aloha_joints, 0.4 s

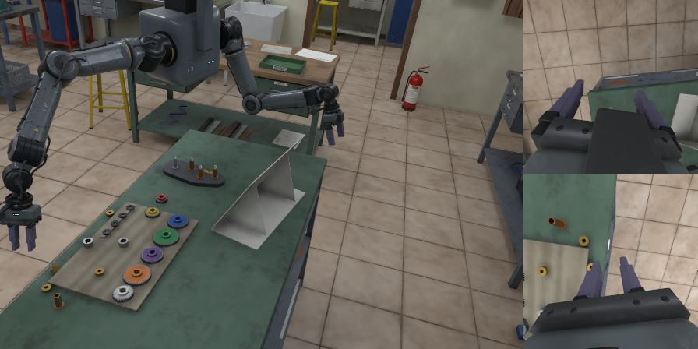R joints 54 102 -105 59 -32 22 -59, 147 -886 119, 15 -23 -96, -83 -56 0, 34. L joints 23 0 11 92 -6 -96 -4, 609 309 154, 34 0 -94, 0 -100 0, 94. Torso joints 539. Base. Camera 1186 -1358 1031, -41 73 -54, 84 53 8
[0.409, 0.001, 0.184, 1.609, -0.113, -1.669, -0.070, 1.00, 0.947, 1.773, -1.831, 1.035, -0.552, 0.379, -1.025, 0.36, 0.539, 0.000, 0.000, 0.000]

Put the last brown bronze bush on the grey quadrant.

[0.405, 0.002, 0.185, 1.613, -0.113, -1.671, -0.070, 1.00, 0.948, 1.777, -1.837, 1.042, -0.547, 0.377, -1.023, 0.36, 0.539, 0.054, -0.043, 0.111]
